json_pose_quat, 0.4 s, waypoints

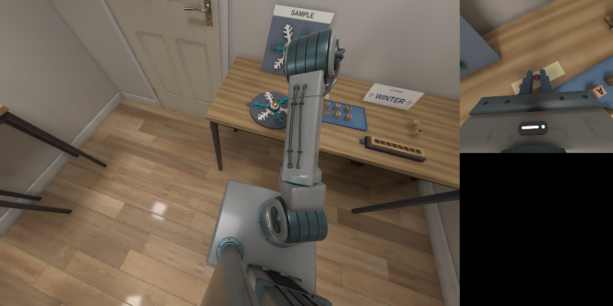R 755 -126 850, 57 -29 -77, -45 -89 -1, 15. Base. Head 14 63. Camera -15 165 1408, 44 11 -89, 25 -97 0
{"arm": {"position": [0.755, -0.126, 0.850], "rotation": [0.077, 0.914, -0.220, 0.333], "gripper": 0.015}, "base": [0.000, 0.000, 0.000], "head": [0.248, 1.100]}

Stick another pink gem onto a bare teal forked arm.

{"arm": {"position": [0.725, -0.074, 0.889], "rotation": [0.075, 0.915, -0.216, 0.333], "gripper": 0.000}}
